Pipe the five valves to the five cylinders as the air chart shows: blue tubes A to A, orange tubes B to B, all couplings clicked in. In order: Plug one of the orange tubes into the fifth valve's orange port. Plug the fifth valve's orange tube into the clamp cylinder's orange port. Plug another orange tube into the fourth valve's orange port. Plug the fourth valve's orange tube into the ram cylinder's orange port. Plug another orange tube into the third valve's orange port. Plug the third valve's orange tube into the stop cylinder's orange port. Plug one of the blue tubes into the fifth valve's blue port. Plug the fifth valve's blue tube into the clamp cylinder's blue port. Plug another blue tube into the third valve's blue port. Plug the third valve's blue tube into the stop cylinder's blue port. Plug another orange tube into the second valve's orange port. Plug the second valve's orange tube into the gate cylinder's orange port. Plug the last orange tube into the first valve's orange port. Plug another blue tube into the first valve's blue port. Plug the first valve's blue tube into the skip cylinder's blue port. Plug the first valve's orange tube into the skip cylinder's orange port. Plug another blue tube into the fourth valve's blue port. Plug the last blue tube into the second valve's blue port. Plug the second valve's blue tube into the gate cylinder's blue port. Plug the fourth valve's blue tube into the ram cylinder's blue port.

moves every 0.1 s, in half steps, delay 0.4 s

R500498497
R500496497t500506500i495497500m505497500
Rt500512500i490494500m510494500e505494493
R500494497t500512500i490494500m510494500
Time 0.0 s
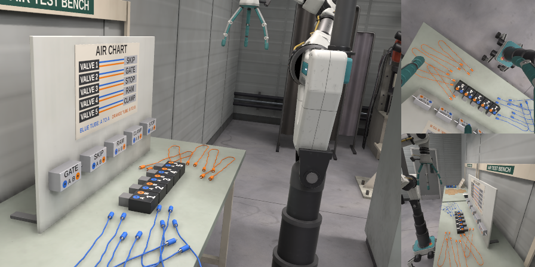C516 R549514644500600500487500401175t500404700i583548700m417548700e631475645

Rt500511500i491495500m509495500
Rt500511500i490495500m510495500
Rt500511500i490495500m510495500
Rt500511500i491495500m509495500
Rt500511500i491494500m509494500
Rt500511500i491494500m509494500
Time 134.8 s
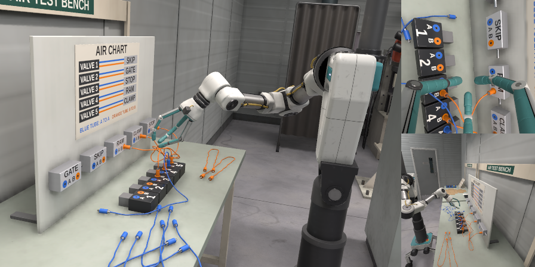C516 R472603582435576502445451568026t500481700i517510699m483509699e594566627

R452510422532464478500e388480451
R451514424532464478500e391472449
R451518424532466478500e397474444
R451522427532466478500
R451526427532464478500
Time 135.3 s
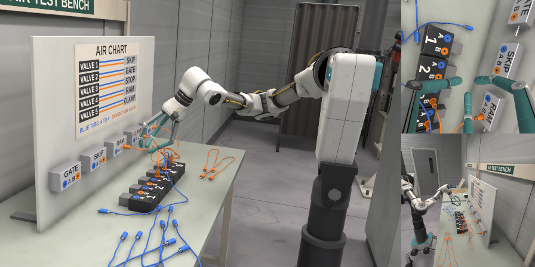C516 R463605567447585505424450541026t500481700i517510699m483509699e570570617

R450528429532464478500
R452534431532464478500
R454538434530464480500
R455546435530464480500
R458552441530464480500
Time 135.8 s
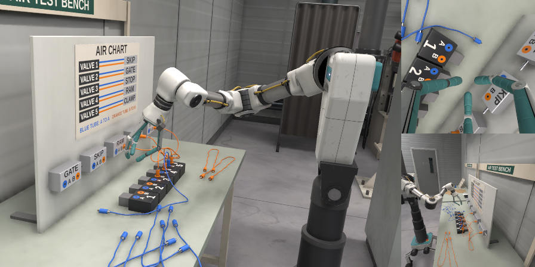C516 R454609553458590512410457511026t500481700i517510699m483509699e548565605

R463560447532464478500
R468566453530466480500
R476568465527470482500
R485564476521474485500e476500447
R494544487
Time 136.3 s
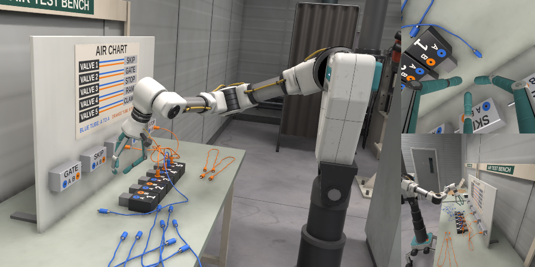C516 R445618541467592522406471480026t500481700i517510699m483509699e533562589

hold
hold
hold
hold
R500518497
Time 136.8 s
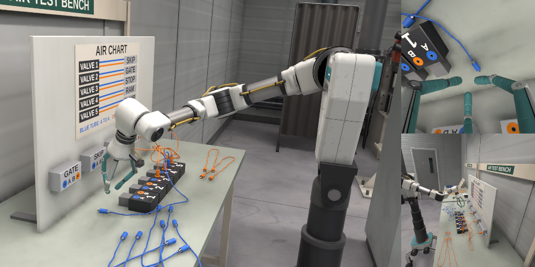C516 R440631535474591532410488458026t500481700i517510699m483509699e526562575

R500538497
R502556496503500500500
R502562496
R502564496
R502562499501502502500
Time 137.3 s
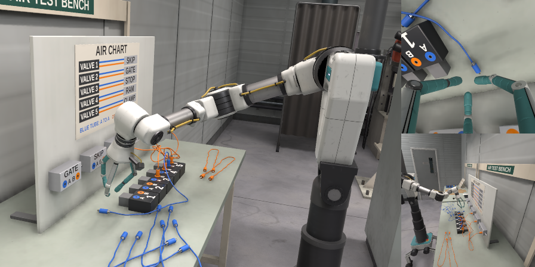C516 R440633535473591532410489457026t500481700i517510699m483509699e526562575

R502554499
R503542497
R502526496
hold
hold
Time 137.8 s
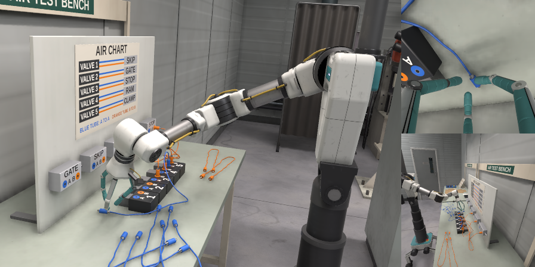C516 R440645535474591533410490458026t500481700i517510699m483509699e527567571

hold
Ri500500501
hold
Rt500505500i497498501m504498500
R502502499i497498500
R502504499t500505500i496497500m504498500
R502504499t500505500i496497500m504498500
R502504499t500505500m504498500
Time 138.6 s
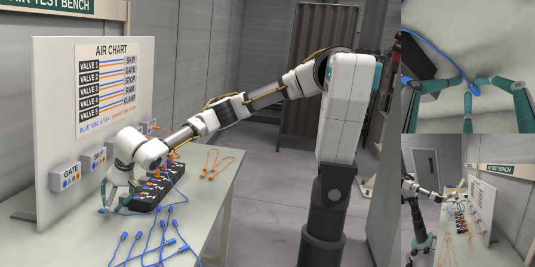C516 R440650535473590533410489458026t500481700i516510699m483509699e528570570

Rt500505500i501500501m501500500
Rt500506500m500501500
Rt500506500
Rt500506499
Rt500507499
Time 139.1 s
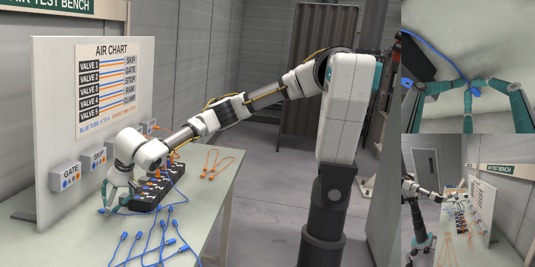C516 R440650535473590533410489458012t500489700i510507699m487507700e528570570

Rt500507499
hold
R500500497t500504498i497497499m506497498
R500494497t500508496i492494497m512494496e494492502
R500486497
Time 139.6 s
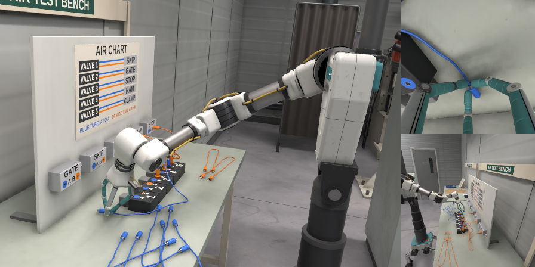C516 R440650535473590533410489458010t500494700i510507699m486508700e528570570

R502474499
R502458499
R502440499
R500424497
R500414497
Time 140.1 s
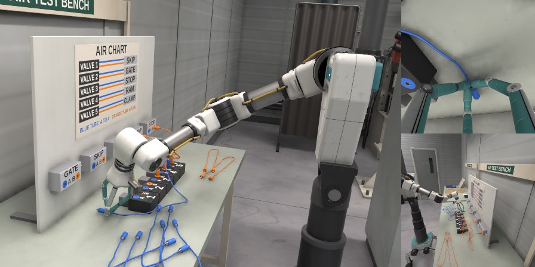C516 R440650535473590533410489458002t500498699i509508699m492504698e528569570

R503424497
R502448499
hold
hold
hold
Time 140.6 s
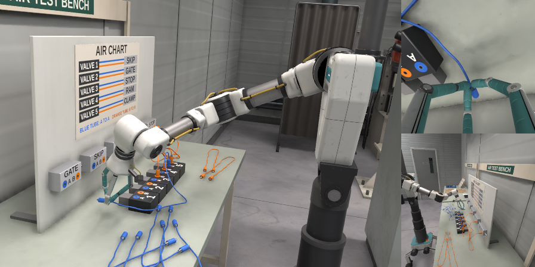C516 R440639535473590533410489458002t500498699i509508699m492504698e527565573

hold
R503470497
R502440499498500501500e496472517
R499404498497498503500e491456523
R498380501495498504500e488446526
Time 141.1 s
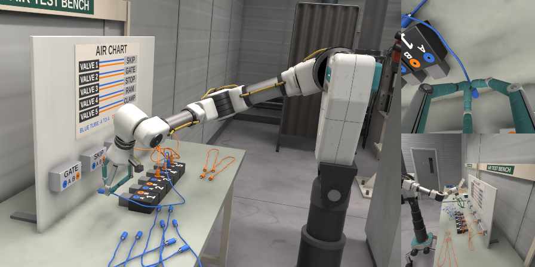C516 R440633535473590533410489458002t500498699i509508699m492504698e526563574

R497364500e487444522
R497354500497500503500e484436519
R496350498497500503500
R494348500497498503500
R493346501497498503500e483400517
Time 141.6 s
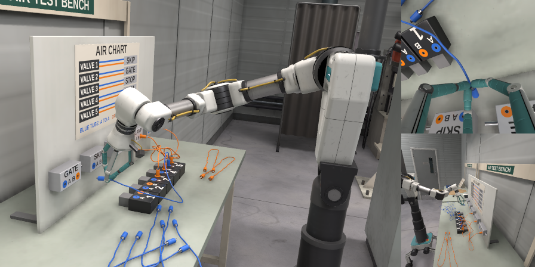C516 R440619535472591532411487457002t500498699i509508699m492504698e525558577

R491346502497498503500e484370521
R491346502497500503500e488352520
R493346504497500503500
R491346505496498501500e503366510
R491348508494498502500e507374505
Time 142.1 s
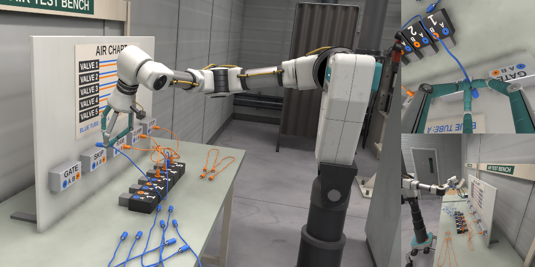C516 R438590536469591529411484457002t500498699i509508699m492504698e522545580

R489348512e513376502
R491350518495498504500e517384501
R492352531e523394502
R495360546495498504500
R504388576
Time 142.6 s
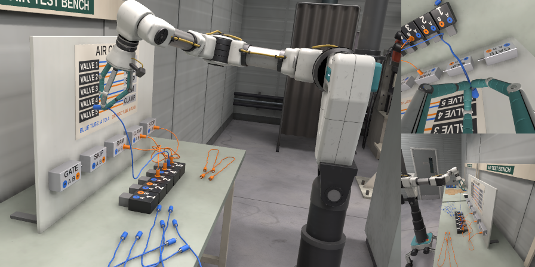C516 R436561537468591526412481456002t500498699i509508699m492504698e521518583

R512424603495498504500
R521474624
R526512633495498504500
R532546630e567540606
R535566625497500503500
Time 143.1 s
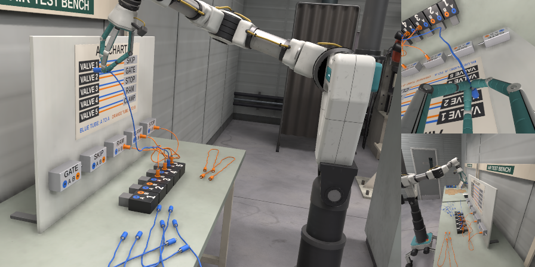C516 R434535546466591524413478456002t500498699i509508699m492504698e525498584

R537578618497498503500
R539586614497498503500
R539590611497498503500
R540592608497498503500
R541594604497500503500
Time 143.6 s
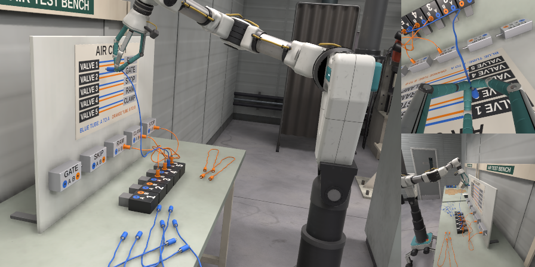C516 R439540571463591521414475456002t500498699i509508699m492504698e536503603

R542598601497500503500
R543600597497498503500
R545604596495498504500
R548604593
R550608589497498505500
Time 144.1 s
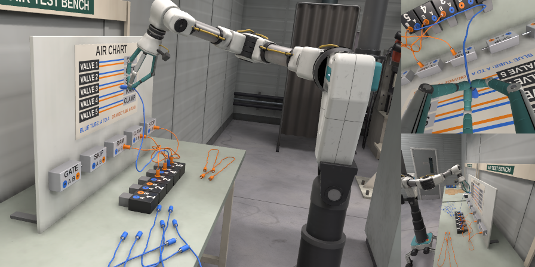C516 R446558593461590518415472455002t500498699i509508699m492504698e551515619

R552610582
R555614577498498504500
R557616570495498504500
R557620564
R551622557495498504500
